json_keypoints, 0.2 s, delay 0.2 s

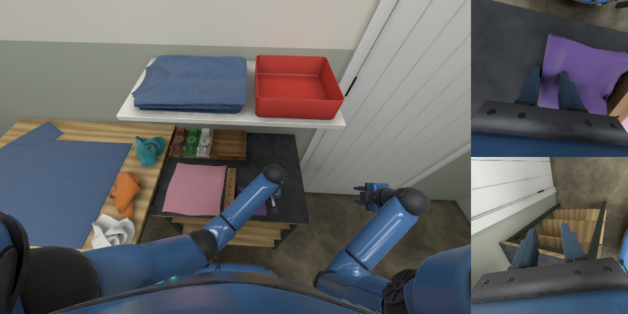R 434 -460 111, 48 0 -88, -88 0 -48, 38. L 430 -99 15, 0 4 -100, 0 100 4, 32. Head 3 54. Camera 103 3 794, 58 3 -81, 5 -100 0
{"right": {"points": [377.0, -459.8, 216.1, 459.9, -460.0, 124.6, 408.5, -460.2, 96.7]}, "left": {"points": [430.7, -104.8, 135.1, 430.3, -73.5, 16.3, 430.4, -125.4, 14.0]}, "head": [0.051, 0.950]}

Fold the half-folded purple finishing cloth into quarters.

{"left": {"points": [430.7, -102.4, 134.8, 430.3, -74.8, 15.9, 430.4, -119.5, 14.0]}, "head": [0.053, 0.949]}
